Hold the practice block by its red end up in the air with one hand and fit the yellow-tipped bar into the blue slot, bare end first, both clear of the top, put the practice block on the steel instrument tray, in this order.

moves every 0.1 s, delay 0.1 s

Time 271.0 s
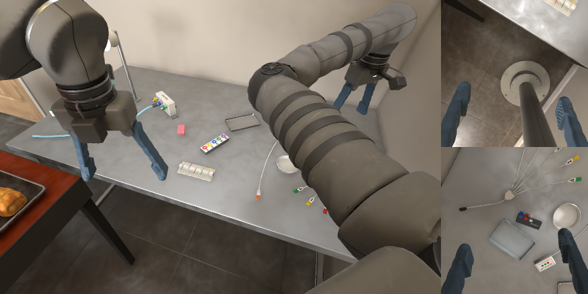C544 R598606392500600500409500458124e527557349 L457586320500600500600500501124e386527277

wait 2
R502500499499498499500
R504499499498496497500
R506498498496492494500e499506499
R509496497494489491500e499510499
R511494496491485489500e498513499
R514492496488482486500e498514498
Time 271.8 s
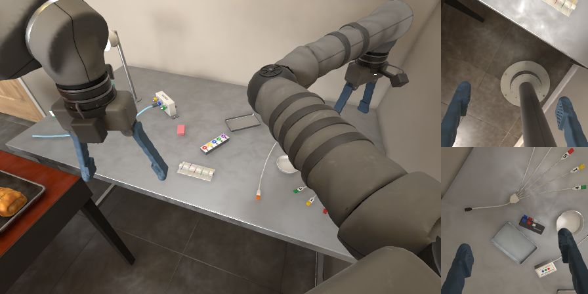C544 R599605391506600496413503452124e527558349 L457586320500600500600500501124e386527277

R515489496485478484500e498517498
R517486497482475482500e497519497
R518481498479472480500e497522496
R517477500475470478500e497525495
R514472502470468477500e497528494
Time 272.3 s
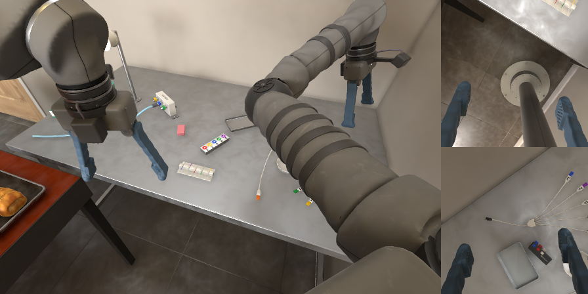C544 R605601390529594482431508428124e526565348 L457586320500600500600500501124e386527277

R510466506465467475500e497530493
R504461511460467474500e497532491
R496456516455467472500e497534489
R485453522449468470500e497537487
R472452529444470467500e497539485
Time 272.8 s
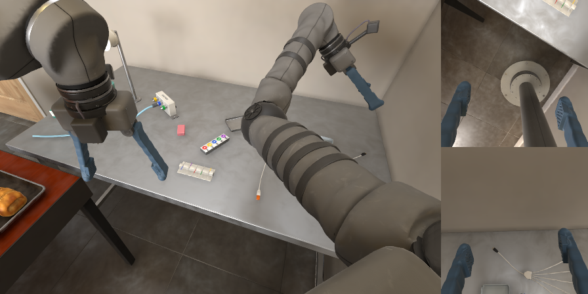C544 R610587392570564467471483406124e525577345 L457586320500600500600500501124e386527277

R456454535439474464500e497541482
R437459541436479460500e499543480
R417467545433484454500e502546477
R402479545434491447500e509550475
R398495540440498439500e521554473
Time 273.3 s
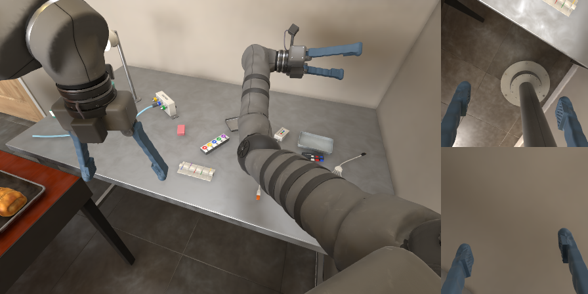C544 R590567407597484481476418448124e524594338 L457586320500600500600500501124e386527277

R414508530455502434500e542555475
R448514517473501436500e564551478
R486509505489497443500e581541482
R513501496499491452500e589529485
R524492490503486458500
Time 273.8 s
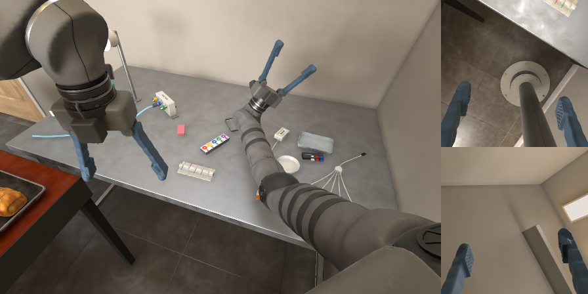C544 R560567419554416512416446495124e541615328 L457586320500600500600500501124e386528277

R524489487503483461500
R518490486500481461500
R508494486497479461500
R493500485493478459500
R466510483492477455500e578472484
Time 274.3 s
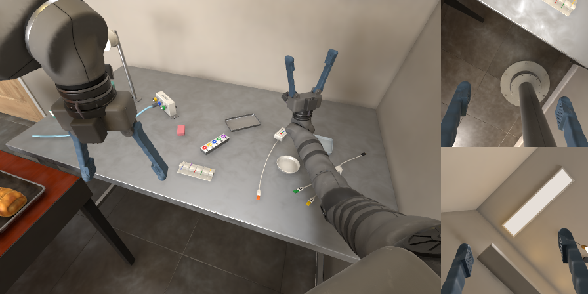C544 R568564414487402515405508471124e579619321 L457586320500600500600500501124e386528277

R426527479494478449500e561467493
R389542473503481448500e533468508
R366552465515485452500e503476521
R359553456527487459500e480482530
R363552448537487466500e467484535
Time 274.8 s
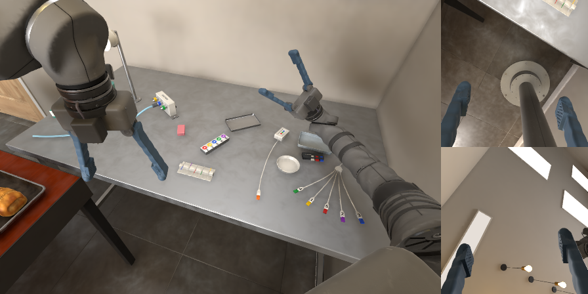C544 R536576405424435505443563448124e600608320 L457586320500600500600500501124e386527277

R372550442543484470500e461482537
R387551439547482473500e459478537
R404552440549480476500e459474536
R421553443551478478500e460470534
R438554450551475480500e461466532
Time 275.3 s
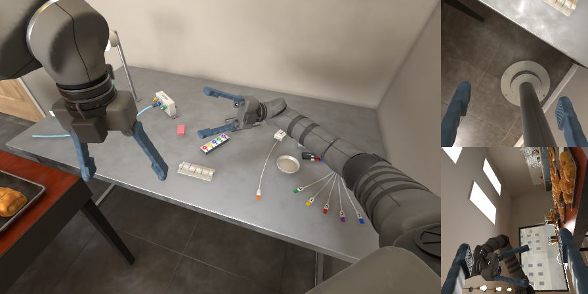C544 R484598381409484461487599491124e585601334 L457586320500600500600500501124e386527277

R455554459551473482500e462463529
R470554470550472484500e464461526
R484551482548471485500e467460523
R495547493546470485500e469460520
R505542505544470485500e472459517
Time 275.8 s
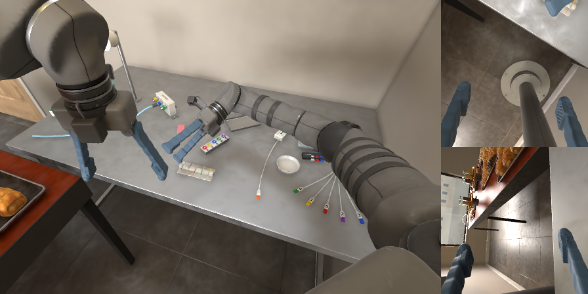C544 R465622364433543440500581558124e569586346 L457586320500600500600500501124e386527277

R513535515542470485500
R519528525539470485500
R523520531536471484500
R524513536533473484500
R525506539530474484500e482462506
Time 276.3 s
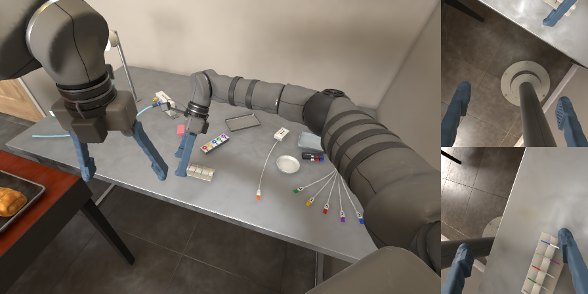C544 R469636369467583456481540590124e559570352 L457586320500600500600500501124e386527277

R526500542527476484500
R525495542524478485500
R524490540522480485500
R522488537519482486500
R520486533517484487500
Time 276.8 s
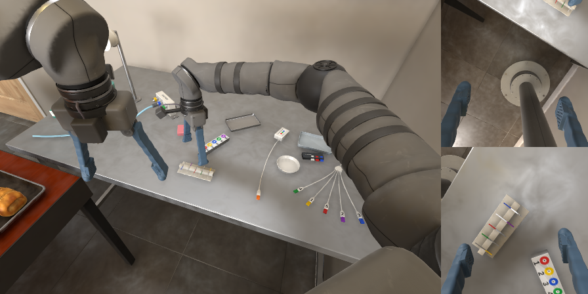C544 R480637386498599488453510588124e552556354 L457586320500600500600500501124e386527277

R517486530514487489500
R514486525512489490500
R511488521509492492500
R509491515507494494500
R506494510504496496500
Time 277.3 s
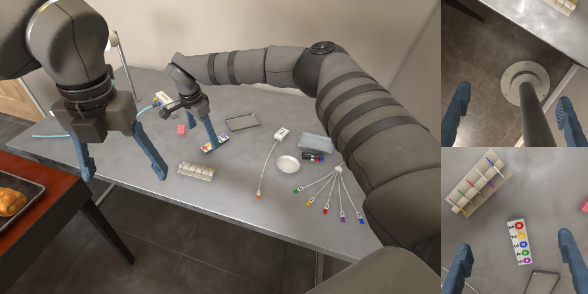C544 R488632399515598512436501577124e549548353 L457586320500600500600500501124e386527277

R503497505
hold
hold
hold
R500507500501500500460
